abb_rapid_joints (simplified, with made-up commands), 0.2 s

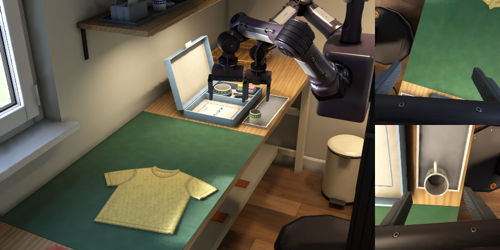R joints 122 21 -112 112 -69 24 80, 413 -49 128, -1 0 -100, -99 -15 1, 80. L joints 162 44 -145 113 -78 43 65, 422 281 262, 0 0 -100, 96 26 0, 110. Torso joints 646. Base. Camera -148 1720 954, 40 -79 -46, -90 -44 -2
T_ROB_R: MoveAbsJ [121.6,21.1,-112.4,111.7,-69.5,23.7,80.2], v10, fine, tool0;
T_ROB_R: g_MoveTo 79.5;
T_ROB_L: MoveAbsJ [162.3,43.7,-145.0,112.8,-77.7,43.1,64.8], v10, fine, tool0;
T_ROB_L: g_MoveTo 110.0;
Set_torso [646.2];
Set_base [0.0,0.0,0.0];

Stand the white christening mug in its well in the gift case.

T_ROB_R: MoveAbsJ [121.0,20.6,-112.6,111.5,-69.3,23.1,80.4], v30, fine, tool0;
